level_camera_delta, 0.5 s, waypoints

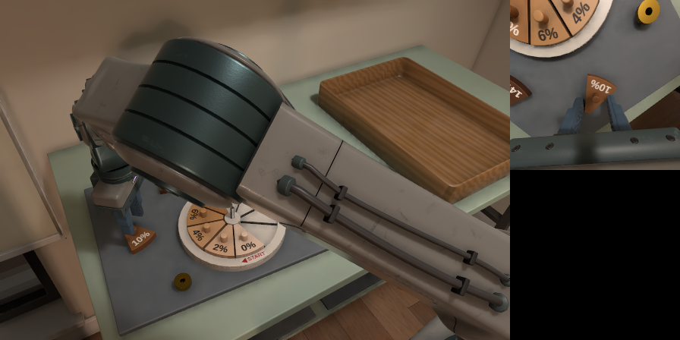R -209 572 472, 1 100 0, -16 0 -99, 34. Base. Camera 639, 2 69 73, 100 -3 0

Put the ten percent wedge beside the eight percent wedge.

R496526499500500501500 B500500500
